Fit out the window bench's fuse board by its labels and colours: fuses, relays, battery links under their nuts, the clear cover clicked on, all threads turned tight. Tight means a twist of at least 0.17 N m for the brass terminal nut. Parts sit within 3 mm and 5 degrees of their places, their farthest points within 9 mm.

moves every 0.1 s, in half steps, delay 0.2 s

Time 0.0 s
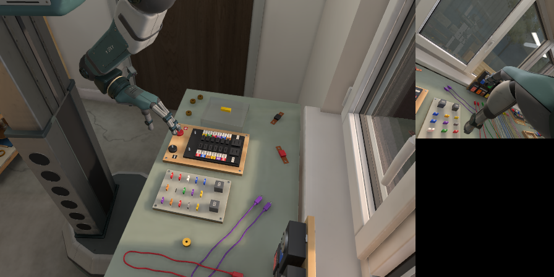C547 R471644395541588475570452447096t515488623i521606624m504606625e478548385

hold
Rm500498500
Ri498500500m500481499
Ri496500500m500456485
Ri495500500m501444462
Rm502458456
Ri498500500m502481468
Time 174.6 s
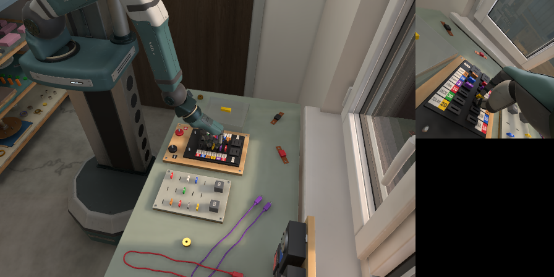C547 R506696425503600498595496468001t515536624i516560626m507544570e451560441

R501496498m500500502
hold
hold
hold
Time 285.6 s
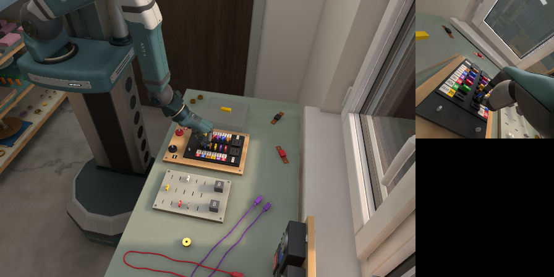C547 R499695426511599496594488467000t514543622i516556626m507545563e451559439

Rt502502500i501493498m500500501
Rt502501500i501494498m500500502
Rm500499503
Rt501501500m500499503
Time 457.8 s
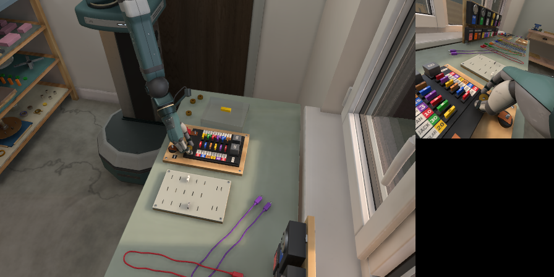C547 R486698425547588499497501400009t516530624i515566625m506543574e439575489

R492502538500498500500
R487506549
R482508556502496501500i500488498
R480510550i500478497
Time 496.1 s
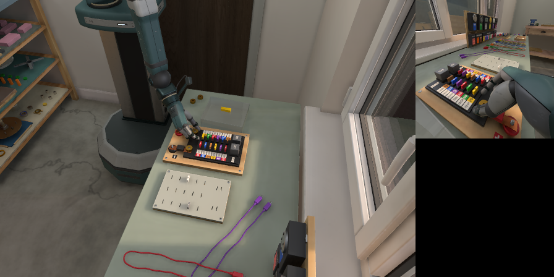C547 R492698441561579496493500400018t514521625i515565626m506543574e444574493

R479498508500502500500t500501500
Rt499499500
Rt499499500
Rt499499500
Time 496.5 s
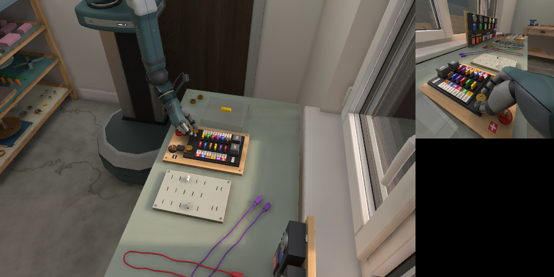C547 R488698445561579496493500400011t516528624i515566625m506543574e444572493

hold
R511502496
R526502490500498500500
R529502498498496499500
R517500516500496500500
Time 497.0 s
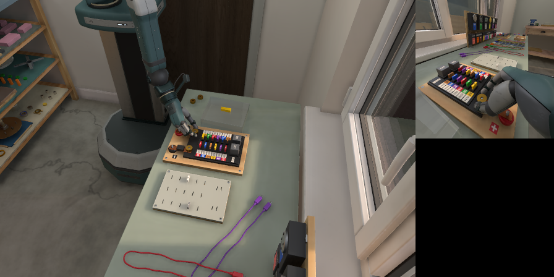C547 R490698444561579496493500400012t515527624i515566625m506543574e444573493

R486498531
R450500535500504500500
R441500511500508500500
R459502473500510500500i499490498
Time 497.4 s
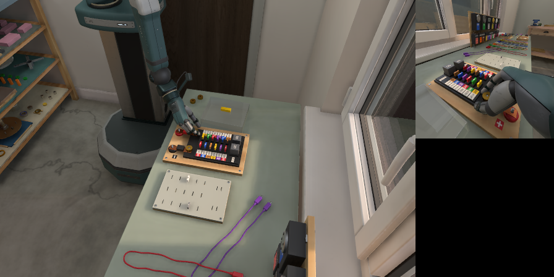C547 R491698448562579497495500400015t515527624i516571626m506543574e445573494

R505500448i500491498
R548502449500498500500i500496499
R556498483500494500500i500500501
R537498525500492500500t504510499i500501501
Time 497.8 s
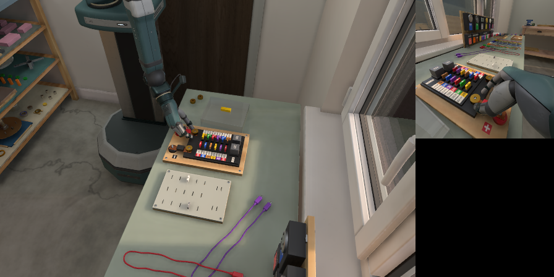C547 R487698442561579494490500400017t513522625i515565625m506543574e442573492

R494502550t503510499
R450502550500502500500t501503500
R443500516500508500500t501500500
R460502476500510500500t500498500i500490498
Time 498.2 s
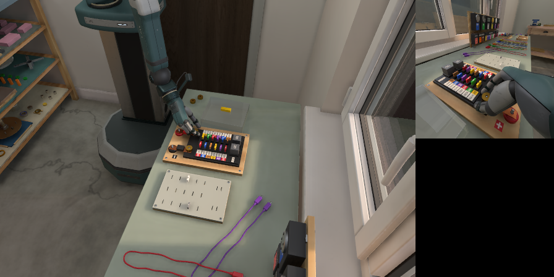C547 R491698447562579497495500400013t515529624i515570626m506543574e445573494

R505498448i501491498
R548500449500498500500i500497499
R557500484500492500500i500501500
R537498525500490500500t503510499
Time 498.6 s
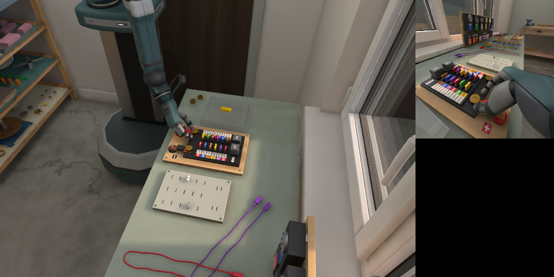C547 R487698442562579494490500400017t514522625i515565625m506543574e442573492

R493500551t502510499
R450500550500502500500t501503500
R443500516500508500500
R459504473502510501500t500498500i500490499
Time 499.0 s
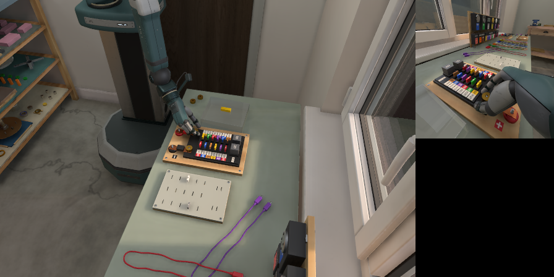C547 R491698447562579497495500400013t515528624i515571626m506543574e445573494

R505498448i500491499
R548500449500498500500i500496500
R557498484500492500500t500503500i500499500
R536496527498490499500t503511499i500501500
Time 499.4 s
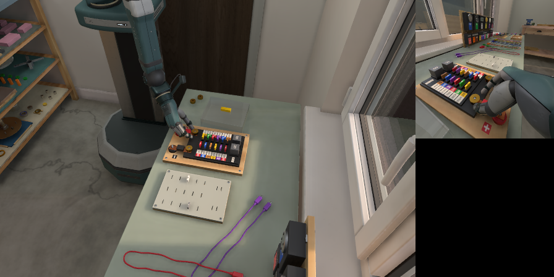C547 R487698442561579494490501400017t514522625i515565625m506543574e442573492

R493500551t502510499
R450502550500502500500t501503500i500501500
R443500516500508500500t500499500
R459502473502510501500i500490498
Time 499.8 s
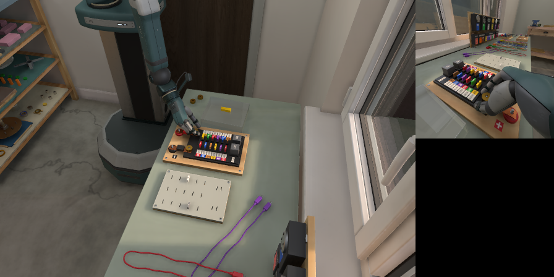C547 R491697447562579496495499400013t515529624i515570626m506543574e445573494

R505498448i500491498
R548502449500498500500i500497499
R555500474499494502500
R529496499500492504500t503510499i500501501
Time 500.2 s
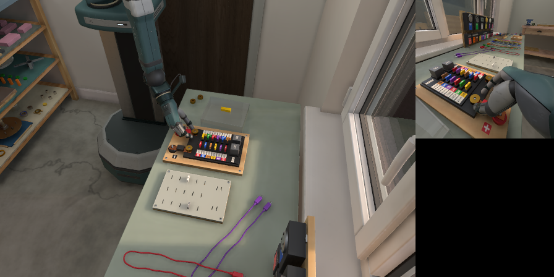C547 R487698442561579494490500400017t513522625i515565625m506543574e442573492

R500500520501492507500t502511499
R490500524499494506500t501509499
R490502518499494506500t501507499
R497504507500494509500t500504499
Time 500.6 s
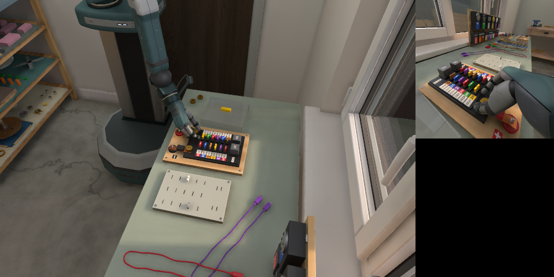C547 R491698443559581498496500400012t516527624i515566626m506543574e444573493

hold
R500500500501498503500t499500500
R500500504t498499500
R499500513500498500500
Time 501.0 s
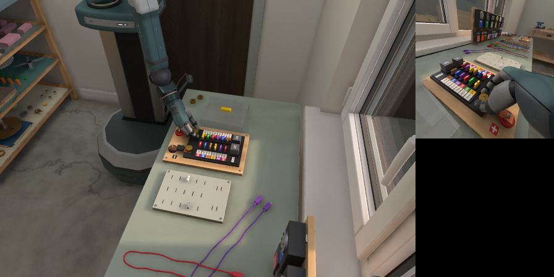C547 R490699445555584500499500400008t517531624i515566626m506543574e444572494

R496502524t499498500
R492504538500496500500t500497501
R487506549500496500500
R484508556502496501500i500488498
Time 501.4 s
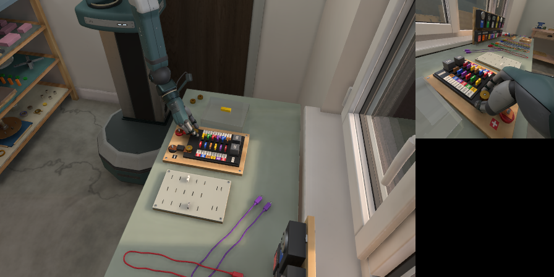C547 R490699448555584500500500400013t515530624i515573627m506543574e445572494

R482510551t500499500i501477497
R482508536i501465497
Ri502454496
Ri503447494
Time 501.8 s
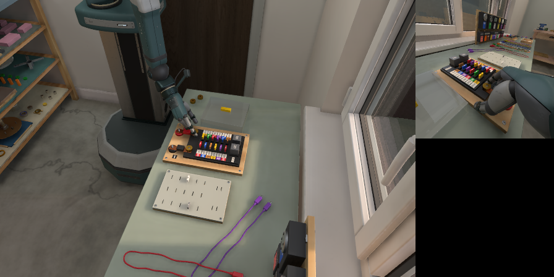C547 R489699454555583501503499400029t515527625i515599625m506543574e446571496

Ri504441491
Ri506436488
Ri506436487
hold
hold
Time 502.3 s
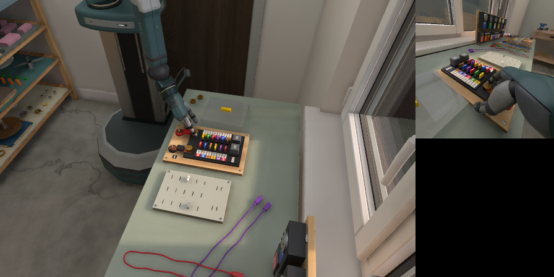C547 R489699454556583501503499400029t515527625i512599624m506543574e446570496

Ri507435488
hold
R479506523
R474504526
R468504528501502503500i507435488
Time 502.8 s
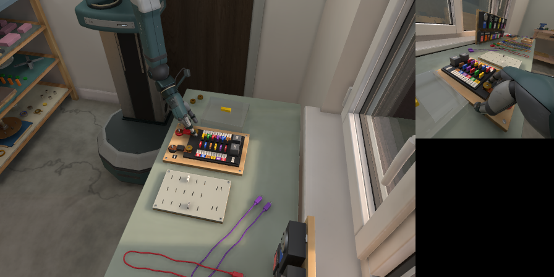C547 R489699454555583501503499400029t515527625i514600624m506543574e446570496

R466504527
R471506522
hold
hold
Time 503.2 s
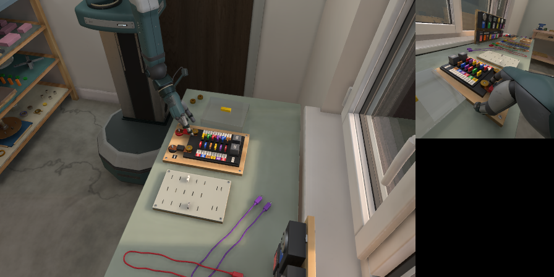C547 R486698456555583500502498400027t515527625i511594624m506543574e445570496

hold
hold
hold
hold
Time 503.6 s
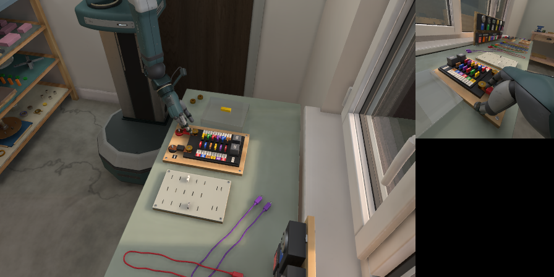C547 R485698455555583499502497400024t515527625i512589625m506543574e445570495

hold
R488512523506502501500
R484512521
R479512523508504501500
R477512523
R474512515507504503500
R472512503507506503500
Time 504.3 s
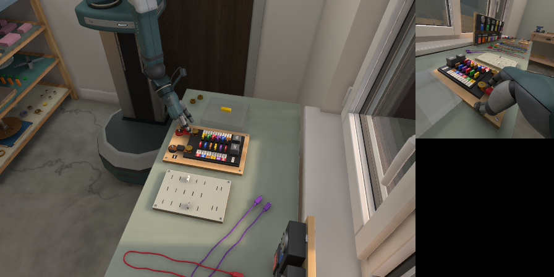C547 R485698454556583498502497400023t515527625i512587626m506543574e445570495

R471510496508508501500
R473506492508508501500
R474490489508508501500
R480472485
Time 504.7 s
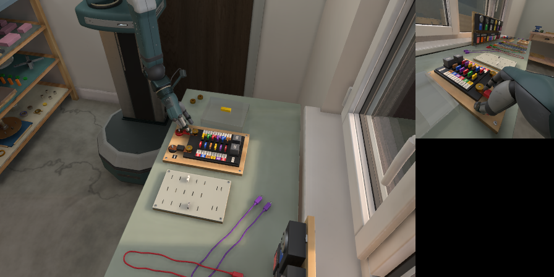C547 R485698451555583497500497400017t515527625i514576627m506543574e444570494

R497472481
R523478468500500500500i499503502
R533498475500498500500i495524511
R526506490500498500500i495527511
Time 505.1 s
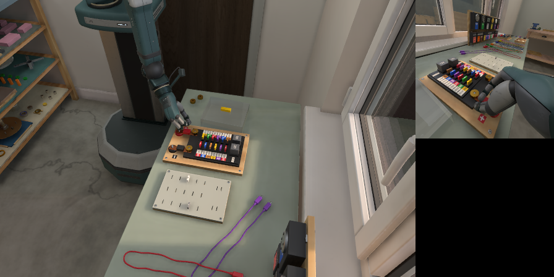C547 R483694448555584498497500400000t515527625i520537613m506543574e441566495

R513504499i497518506
Ri499509502
R500500500500500500500
hold
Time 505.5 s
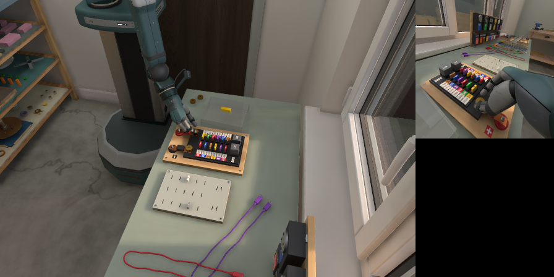C547 R489694444555584499499500400011t515527625i515563625m506543574e443568495

R500502500
R503512499
R507520499
R507520499
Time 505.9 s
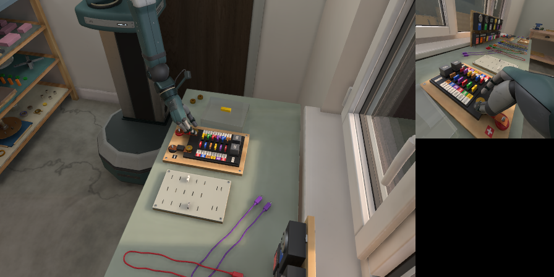C547 R489694444555584499499500400013t515527625i515566625m506543574e443568495

R504516500500498500500
R503510503
R502504505
R499500513
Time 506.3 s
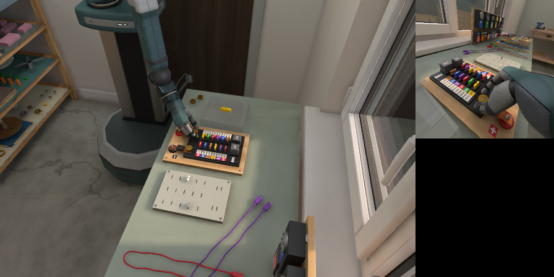C547 R490699444554584500499500400013t515527625i515566625m506543574e444572494

R496500520500498500500
R493502532
R490504544500496500500
R486508553502496501500i500492499
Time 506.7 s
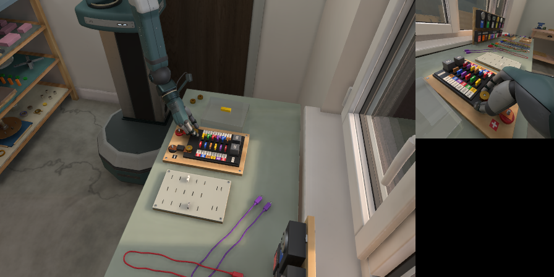C547 R490699447555584500500500400015t515527625i515571626m506543574e445572494

R483510554502496501500i500482498
R480510541i500471498
R478508530i501459497
Ri501450495
